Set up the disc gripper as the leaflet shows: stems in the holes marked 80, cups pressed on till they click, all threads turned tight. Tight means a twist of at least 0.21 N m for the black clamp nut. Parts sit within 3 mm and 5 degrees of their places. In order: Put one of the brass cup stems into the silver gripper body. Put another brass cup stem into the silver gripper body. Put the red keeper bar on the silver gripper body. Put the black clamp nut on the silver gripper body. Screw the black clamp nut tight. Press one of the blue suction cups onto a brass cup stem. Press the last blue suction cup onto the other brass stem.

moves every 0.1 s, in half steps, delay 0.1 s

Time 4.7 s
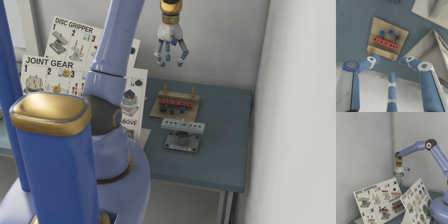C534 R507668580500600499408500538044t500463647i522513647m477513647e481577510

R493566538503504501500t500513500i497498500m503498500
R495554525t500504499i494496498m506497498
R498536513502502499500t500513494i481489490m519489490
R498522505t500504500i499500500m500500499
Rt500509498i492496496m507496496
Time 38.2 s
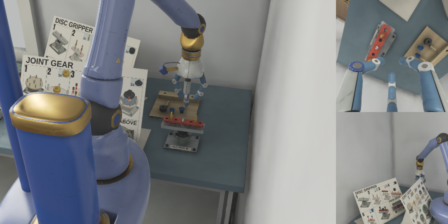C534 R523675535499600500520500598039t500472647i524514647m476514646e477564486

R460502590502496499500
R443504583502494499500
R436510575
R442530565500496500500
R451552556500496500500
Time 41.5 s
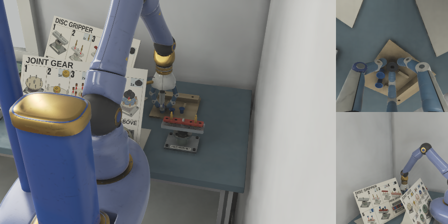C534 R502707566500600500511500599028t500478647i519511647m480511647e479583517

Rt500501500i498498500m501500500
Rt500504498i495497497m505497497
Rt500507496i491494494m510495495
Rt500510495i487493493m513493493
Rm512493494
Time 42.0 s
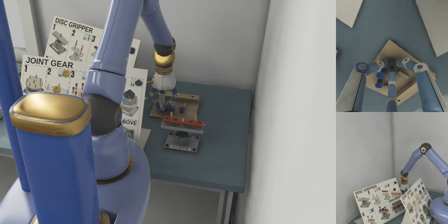C534 R502707566500600500511500599022t500481646i516509646m483510646e479583518

Ri488494494
hold
hold
R500480500500496500500
R500460500500492500500
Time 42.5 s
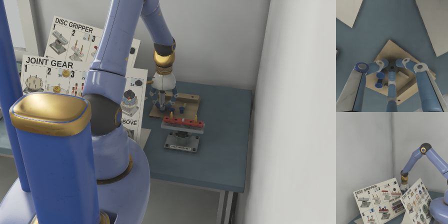C534 R502706566500600500511500599022t500482646i516509646m483510646e479583518

R503436496500482500500
R508418493500472500500
R516406487500466500500
R526408477500462500500
R541428462500462500500
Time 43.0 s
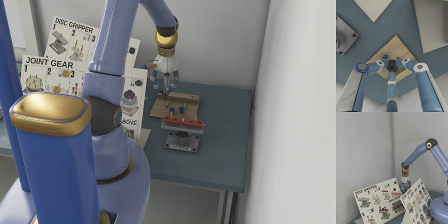C534 R505685564500600501487499599022t500482646i516509646m483510646e478574507

R556452447498464501500
R561476433498464501500
R558492419500462500500
R541498407499462498500
R522500402499464498500
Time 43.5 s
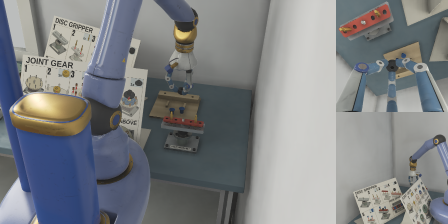C534 R519677545499600501453499588022t500482646i516509646m483510646e481568492

R505502404500466500500
R494502413498468501500
R492508430497472499500
R492514447497478499500
R495516469498488501500
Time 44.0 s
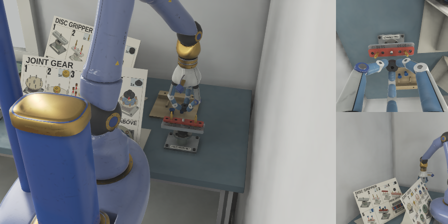C534 R519678522500600501429499570022t500482646i516509646m483510646e478562479

R500514487498496501500
R501508497
hold
R500500500
hold
hold
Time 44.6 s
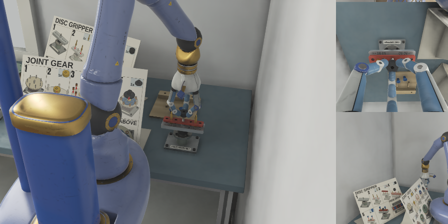C534 R519681520499600500426500568022t500482646i516509646m483510646e478562478

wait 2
R500502500
R500506500
R499508498
R499510498
R500508500
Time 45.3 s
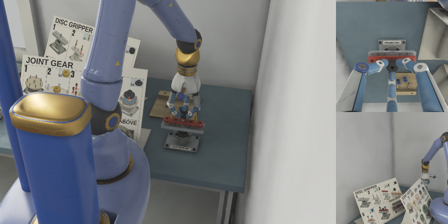C534 R519682519499600500426500568022t500482646i516509646m483510646e478563479

R500508500
R500506500
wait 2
Rt500504498i494497497m506496497
R500502500500502500500t500499500i499500500m501500500
Ri501500500m499500500
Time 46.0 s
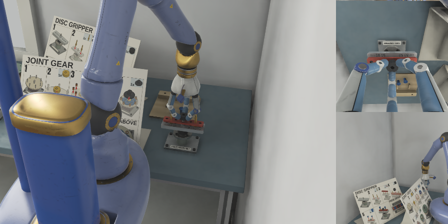C534 R519684519499600500426500568022t500482646i516510646m483510646e479563480

R500500500500498500500t500499500i501501500m499501500
Rt500498500i502501500m498501500
Rt500497500i502501500m498501500
Rt500497500i502501500m498501500
Ri502501500
R500498500500498500500t500498500i502501500
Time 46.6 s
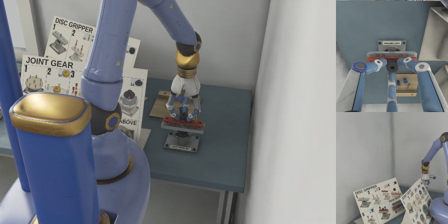C534 R519684519499600500426500568029t500478646i519511646m480512646e479563480

R500490500500484500500i502501500
R500482500502466499500
R501486502502442499500m499500500
R502494499500424500500
R500500500500416500500
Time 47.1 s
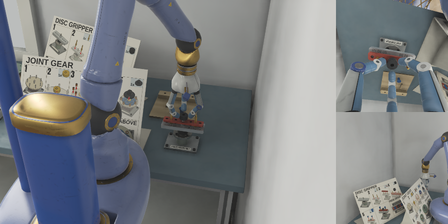C534 R519681520500600501411500546033t500476646i521512646m479512646e478562478

R500500500500412500500
R500500500500412500500
R501500502502416499500
R501502502502434499500
R500504500500456500500
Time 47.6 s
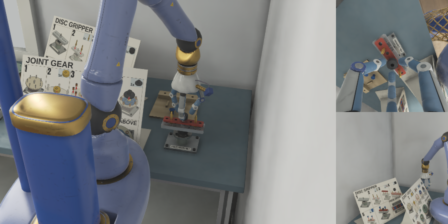C534 R519681520500600500406500467033t500476646i522512646m478512646e479562477

R500504500500478500500
hold
hold
Rt500502500i498499500m502499500
R500500500500502500500t500504500i496498500m504498500
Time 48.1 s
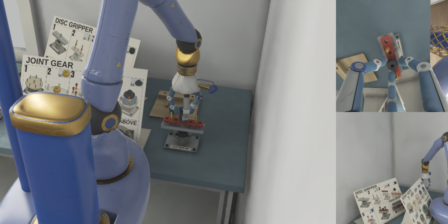C534 R519682520500600500415500448033t500476646i521512646m478512646e480563477

R500500500500504500500
R500500500500506500500t500504500i496498500m504498500
R500500500500506500500t500504500i496497500m504498500
R500500500500510500500i496497500m500501500
R502500499500520500500t500504501i501500500m499500500
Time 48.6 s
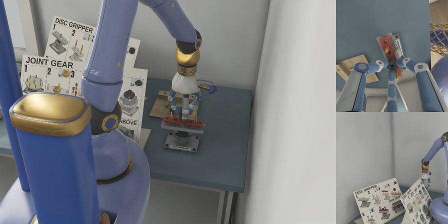C534 R519682520500600500412500452023t500482646i517510647m482510647e480563477

R502500499500536500500t500504501i501501500
R500500500500566500500t500500499i496498498m504497498
R499502498498592501500t500503497i490495496m509495496
R499502498498602501500
R500500500498604501500t500504498i494497498m506497498
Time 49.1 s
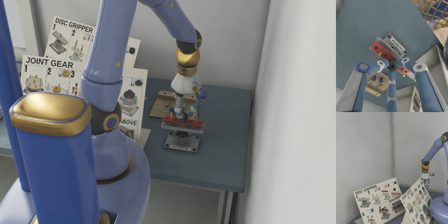C534 R519682519500600500400500509018t500484645i515507646m485510646e479563478

R500502500500604500500i495499498m504495498
R500502500500604500500i493499497m505496498
R500502500498604501500m504497498
R502504499498606501500i492498497m505496498
R502504499498606501500t500502499i491497496m506496497
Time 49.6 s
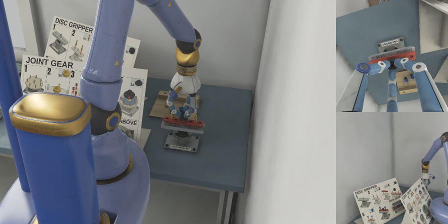C534 R519682519500600500453499588014t500487644i515506646m486509645e478562479

R502502499500606500500t500503499i490497496m507495497
R502504499500604500500t500503499i489496495m508495496
R500504500498606501500
R500504500498606501500
R502504499497604499500m508495496
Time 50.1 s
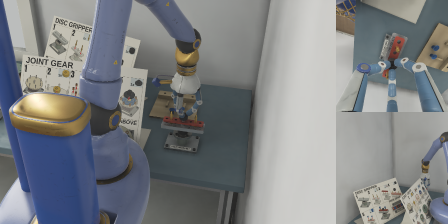C534 R519682520499600501550500587014t500488644i515506646m486508645e476562480

R502504499498604501500
R502504499500604500500
R502504499499606498500
R500504500499606498500
R502504499500604500500
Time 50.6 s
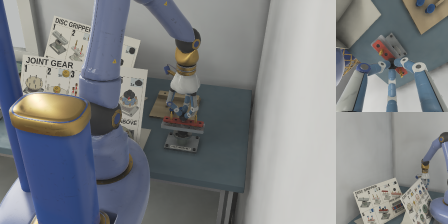C534 R519682520500600500600500505014t500487644i515505646m486508645e475563482

R502504499500606500500
R502504499498606501500
R502504499498604501500
R502504499499604498500
R502504499499604498500
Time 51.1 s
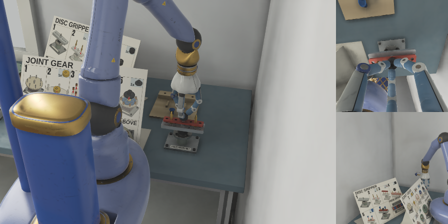C534 R519682520499600501558501418014t500487644i514505646m486507645e473563484

R502504499498606501500
R502504499498606501500
R502504499499604498500
R502504499499600498500
R503502501498576501500
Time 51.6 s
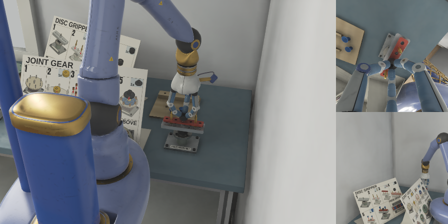C534 R519682520500600501463501407013t500487644i514506646m486507645e471563486

R503502501498548501500
R503502501499524498500
hold
R502502499500500500500
hold
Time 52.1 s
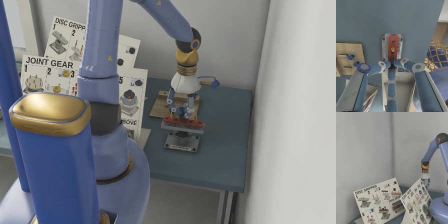C534 R519682520500600500436500423013t500487644i514506646m486508645e469564488

hold
R501500502500484500500
R501496502500462500500t500500499i494498497m506498498
R501496502500432500500t500495502i501502500m500501500
R500496500500408500500t500491502i505504501m496503501
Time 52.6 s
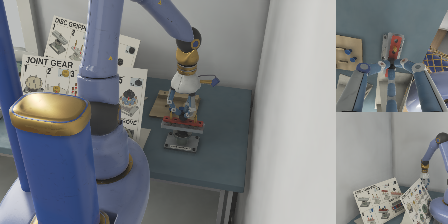C534 R519681520499600500452500412013t500487644i513507646m485507646e470564487

R500498500502396499500i507504501m496504501
R500500500502394499500t500495501i505503501
R498500501500394500500
R498500501500394500500
R499500498500394500500
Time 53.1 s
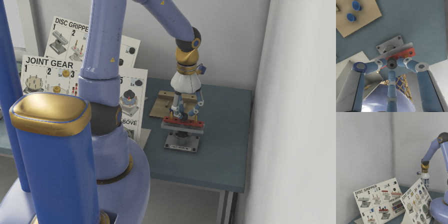C534 R519681520500600500547500412028t500478646i519511646m481511647e472563484

R499500498500394500500
R500500500501394502500
R500500500501394502500
R499500498500394500500
R499500498502394499500
